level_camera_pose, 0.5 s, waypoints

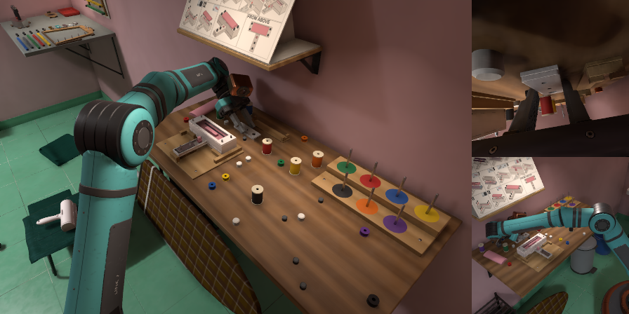R 21 571 860, 49 63 -61, 78 1 63, 33. Camera 588, -2 63 78, 100 3 0
R505643465549563439578501563033

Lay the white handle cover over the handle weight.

R500633469557562445569500572028
